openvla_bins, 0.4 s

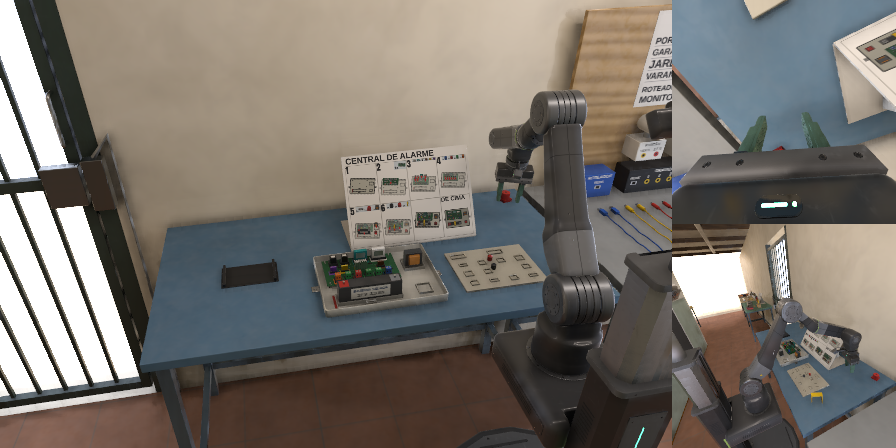R 572 -87 1717, 0 79 61, -99 -10 13, 50. Base. Camera 1771, -3 -85 -53

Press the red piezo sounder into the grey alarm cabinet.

156 87 200 132 93 101 116 128 128 128
